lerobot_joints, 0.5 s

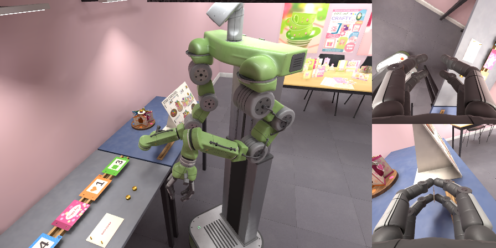R joints 23 -15 33 57 66 137 -18, 212 -485 74, -70 -63 -35, -61 78 -18, 0, tips 18 -6 146, 18 7 146, -18 7 146, -18 -7 146. L joints -4 -53 78 98 129 132 -73, 407 187 247, 33 2 -94, 84 -46 28, 24, tips 19 20 147, 18 -20 146, -18 -20 146, -18 20 146. Torso joints 837. Base. Camera 625 756 952, -36 -77 -53, -89 45 -4
{"right_j1.pos": 23.2, "right_j2.pos": -14.5, "right_j3.pos": 33.2, "right_j4.pos": 57.1, "right_j5.pos": 65.9, "right_j6.pos": 136.6, "right_j7.pos": -17.5, "right_grip.pos": 0, "right_thumb_x.pos": 18.4, "right_thumb_y.pos": -6.3, "right_thumb_z.pos": 145.9, "right_index_x.pos": 18.4, "right_index_y.pos": 6.8, "right_index_z.pos": 145.9, "right_middle_x.pos": -18.4, "right_middle_y.pos": 6.9, "right_middle_z.pos": 146.1, "right_ring_x.pos": -18.4, "right_ring_y.pos": -7.4, "right_ring_z.pos": 146.0, "left_j1.pos": -3.7, "left_j2.pos": -52.7, "left_j3.pos": 78.1, "left_j4.pos": 98.3, "left_j5.pos": 129.0, "left_j6.pos": 132.2, "left_j7.pos": -72.9, "left_grip.pos": 19, "left_thumb_x.pos": 18.5, "left_thumb_y.pos": 19.8, "left_thumb_z.pos": 146.5, "left_index_x.pos": 18.4, "left_index_y.pos": -20.0, "left_index_z.pos": 146.1, "left_middle_x.pos": -18.4, "left_middle_y.pos": -20.0, "left_middle_z.pos": 146.3, "left_ring_x.pos": -18.4, "left_ring_y.pos": 19.6, "left_ring_z.pos": 146.2, "t1.pos": 837.4, "forward.pos": 0.0, "left.pos": 0.0, "turn_left.pos": 0.0}

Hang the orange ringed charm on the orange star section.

{"right_j1.pos": 42.3, "right_j2.pos": -0.4, "right_j3.pos": 31.1, "right_j4.pos": 65.2, "right_j5.pos": 97.0, "right_j6.pos": 120.1, "right_j7.pos": -1.5, "right_grip.pos": 0, "right_thumb_x.pos": 18.3, "right_thumb_y.pos": -4.4, "right_thumb_z.pos": 145.1, "right_index_x.pos": 18.4, "right_index_y.pos": 3.4, "right_index_z.pos": 144.6, "right_middle_x.pos": -18.4, "right_middle_y.pos": 2.9, "right_middle_z.pos": 144.4, "right_ring_x.pos": -18.4, "right_ring_y.pos": -3.4, "right_ring_z.pos": 144.3, "left_j1.pos": -3.7, "left_j2.pos": -52.7, "left_j3.pos": 78.1, "left_j4.pos": 98.3, "left_j5.pos": 129.0, "left_j6.pos": 132.2, "left_j7.pos": -72.8, "left_grip.pos": 19, "left_thumb_x.pos": 18.5, "left_thumb_y.pos": 20.1, "left_thumb_z.pos": 146.6, "left_index_x.pos": 18.4, "left_index_y.pos": -20.3, "left_index_z.pos": 146.2, "left_middle_x.pos": -18.4, "left_middle_y.pos": -20.3, "left_middle_z.pos": 146.4, "left_ring_x.pos": -18.4, "left_ring_y.pos": 20.0, "left_ring_z.pos": 146.3, "t1.pos": 837.4, "forward.pos": 0.1, "left.pos": 0.2, "turn_left.pos": 0.0}
